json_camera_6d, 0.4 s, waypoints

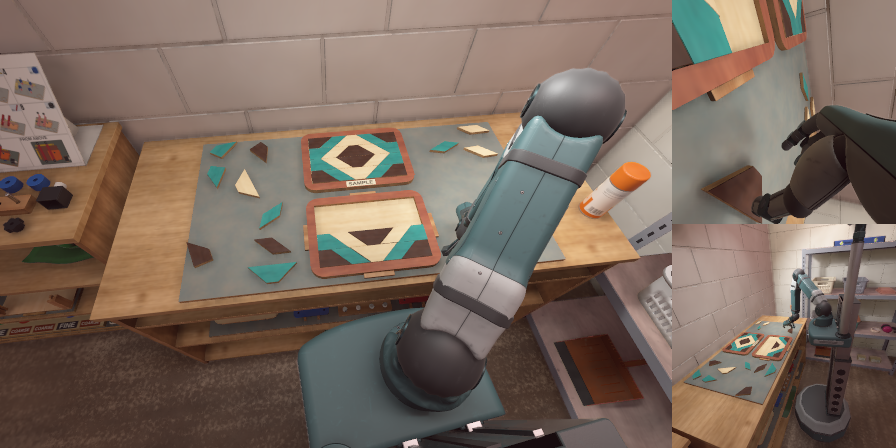R 405 6 912, 59 38 72, -12 -84 54, 44, tips 15 7 124, 16 87 126, 6 43 74. Base. Head -13 57. Camera 855, 0 -54 -84
{"arm": {"position": [0.405, 0.006, 0.912], "rotation": [-0.802, 0.399, 0.445, -0.119, -0.836, 0.535], "gripper": 0.044, "thumb": [0.015, 0.007, 0.124], "index": [0.016, 0.087, 0.126], "middle": [0.006, 0.043, 0.074]}, "base": [0.000, 0.000, 0.000], "head": [-0.220, 1.001]}

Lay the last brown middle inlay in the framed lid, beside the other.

{"arm": {"position": [0.451, 0.025, 0.940], "rotation": [-0.719, 0.459, 0.523, -0.127, -0.826, 0.550], "gripper": 0.044, "thumb": [0.015, 0.007, 0.124], "index": [0.016, 0.086, 0.126], "middle": [0.006, 0.043, 0.074]}, "base": [0.000, 0.000, 0.000], "head": [-0.219, 1.000]}
